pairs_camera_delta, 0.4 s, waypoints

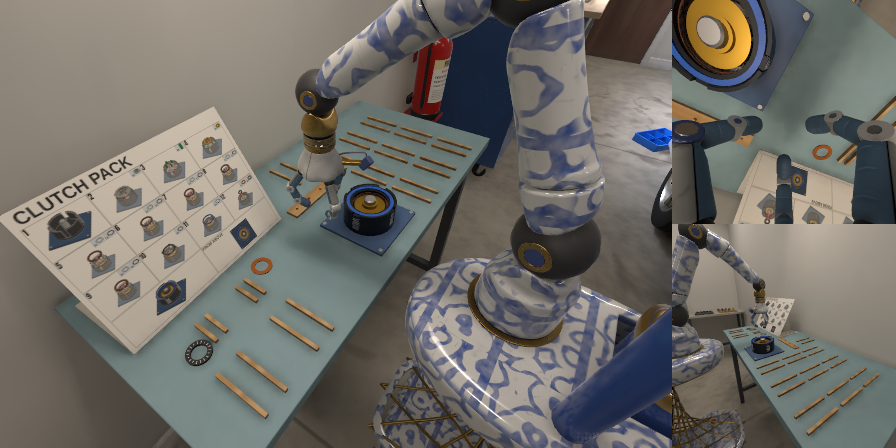R -29 -40 761, 1 72 69, -58 57 -59, 52, tips 0 -34 136, 30 17 136, -30 17 135. Base. Camera 604, 0 -72 -69

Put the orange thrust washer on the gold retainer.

position x=-85 y=+48 z=-24 rotation rx=+0.1 ry=-0.8 rz=+0.1 grip=-9 thumb thumb_x=+0 thumb_y=+0 thumb_z=-1 index index_x=+0 index_y=+0 index_z=-1 middle middle_x=+0 middle_y=+0 middle_z=-1
